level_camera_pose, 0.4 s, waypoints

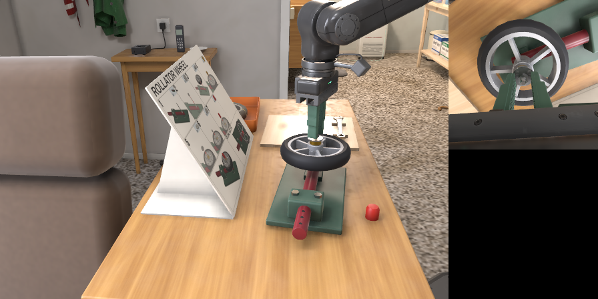R 183 329 826, 0 100 0, -55 0 -84, 21. Camera 457, -1 41 91, 100 4 0
R546582457500600500445500416021

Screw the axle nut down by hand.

R546582456500600500445500417000
